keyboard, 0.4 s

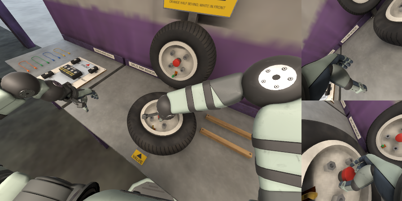R 54 513 337, 1 100 0, 7 0 100, 36, tips 13 6 104, 13 72 106, 5 37 61, -8 34 54. L -294 437 354, -1 100 0, -22 -1 -98, 70, tips 13 2 105, 18 -81 105, 3 -81 105, -10 -81 102. Base. Camera 635, 0 76 65, 100 0 0

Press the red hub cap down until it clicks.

R> d1 r24 s13 L> x1
